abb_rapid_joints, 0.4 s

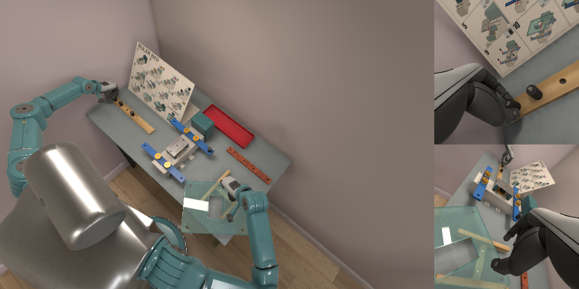R joints 18 65 -9 127 84 -72 -19, 384 -268 172, 0 0 -100, 54 84 0, 25, tips 15 19 124, 15 75 126, 6 43 74. L joints 64 59 -76 57 89 -32 -8, 579 508 32, 0 0 -100, -100 3 0, 7, tips 15 -29 124, 16 -59 125, 7 -44 74. Torso joints 318. Base. Camera 109 -297 1120, 42 16 -90, 48 -87 7
T_ROB_R: MoveAbsJ [18.0,65.5,-9.2,127.3,83.8,-71.6,-18.7], vmax, fine, tool0;
T_ROB_R: g_MoveTo 25.3;
T_ROB_R: Set_thumb [14.6,18.7,124.0];
T_ROB_R: Set_index [15.1,74.7,125.6];
T_ROB_R: Set_middle [6.2,43.2,73.6];
T_ROB_L: MoveAbsJ [64.4,59.1,-76.0,57.3,88.6,-32.5,-7.8], vmax, fine, tool0;
T_ROB_L: g_MoveTo 7.4;
T_ROB_L: Set_thumb [15.4,-29.1,124.1];
T_ROB_L: Set_index [15.7,-59.2,125.3];
T_ROB_L: Set_middle [6.7,-43.7,73.8];
Set_torso [318.1];
Set_base [0.0,0.0,0.0];

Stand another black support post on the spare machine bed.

T_ROB_R: g_MoveTo 25.5;
T_ROB_R: Set_thumb [14.4,18.5,123.9];
T_ROB_R: Set_index [14.8,74.8,125.7];
T_ROB_R: Set_middle [6.2,43.5,73.1];
T_ROB_L: MoveAbsJ [65.1,60.0,-76.0,58.7,87.8,-33.3,-6.7], vmax, fine, tool0;
T_ROB_L: g_MoveTo 0.0;
T_ROB_L: Set_thumb [16.5,-43.1,120.0];
T_ROB_L: Set_index [17.8,-46.8,121.1];
T_ROB_L: Set_middle [6.7,-44.1,68.6];
